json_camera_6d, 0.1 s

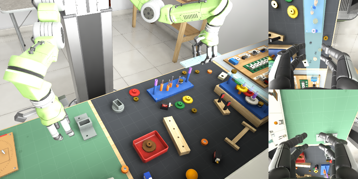R -232 130 645, 9 67 74, -46 -63 63, 32, tips 19 -24 147, 18 24 147, -18 23 146, -18 -23 146. L 335 -156 977, -6 73 68, -49 -62 61, 38, tips 19 27 146, 18 -27 146, -18 -27 145, -18 27 145. Base. Camera 688, 6 -72 -69
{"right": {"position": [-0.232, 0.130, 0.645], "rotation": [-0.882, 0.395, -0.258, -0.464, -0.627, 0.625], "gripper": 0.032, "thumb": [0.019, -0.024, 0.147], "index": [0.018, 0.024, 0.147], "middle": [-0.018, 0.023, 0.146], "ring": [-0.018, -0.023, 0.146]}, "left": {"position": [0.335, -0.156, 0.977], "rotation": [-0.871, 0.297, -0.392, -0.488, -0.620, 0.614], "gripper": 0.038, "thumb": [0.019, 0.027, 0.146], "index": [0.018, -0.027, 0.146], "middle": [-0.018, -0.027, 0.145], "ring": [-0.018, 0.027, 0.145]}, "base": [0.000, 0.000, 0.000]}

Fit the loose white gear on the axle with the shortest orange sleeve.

{"right": {"position": [-0.233, 0.130, 0.645], "rotation": [-0.882, 0.396, -0.257, -0.464, -0.627, 0.625], "gripper": 0.032, "thumb": [0.019, -0.024, 0.147], "index": [0.018, 0.024, 0.147], "middle": [-0.018, 0.023, 0.146], "ring": [-0.018, -0.023, 0.146]}, "left": {"position": [0.335, -0.156, 0.976], "rotation": [-0.871, 0.298, -0.391, -0.488, -0.620, 0.614], "gripper": 0.023, "thumb": [0.019, 0.004, 0.138], "index": [0.018, 0.007, 0.131], "middle": [-0.018, 0.007, 0.131], "ring": [-0.018, -0.007, 0.130]}, "base": [0.000, -0.057, 0.000]}
